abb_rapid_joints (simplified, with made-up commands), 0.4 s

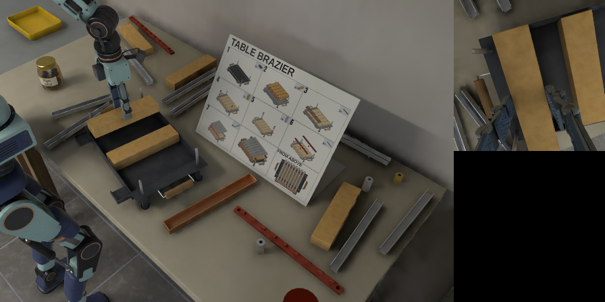R joints -12 18 -51 127 22 44 -42, 336 -201 126, 1 1 -100, -20 -98 -1, 53. Torso joints 415. Base. Camera -166 -1090 963, 51 47 -72, 68 -73 1
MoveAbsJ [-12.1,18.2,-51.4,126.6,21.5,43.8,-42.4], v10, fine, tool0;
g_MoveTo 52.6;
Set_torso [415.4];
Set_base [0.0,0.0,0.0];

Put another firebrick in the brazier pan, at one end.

MoveAbsJ [-11.1,19.0,-50.4,127.1,22.7,42.3,-43.6], v30, fine, tool0;
g_MoveTo 40.9;
